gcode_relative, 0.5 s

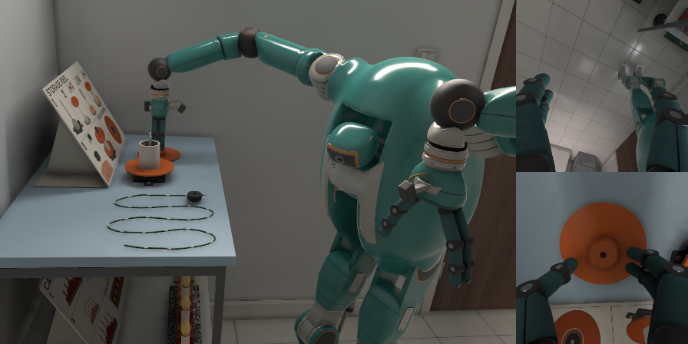R 369 -629 46, 0 0 -100, 41 91 0, 63, tips 0 -41 145, 12 39 147, -12 39 147. L 315 364 186, 0 0 -100, 0 -100 0, 126, tips 0 75 145, 12 -74 147, -12 -74 147. Base. Camera 897 756 554, -52 -77 -37, -85 52 9

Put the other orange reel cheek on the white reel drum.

T1 G91 G1 X0.7 Y0.2 Z-24.9 A0.0 B0.0 C0.0 S63.7
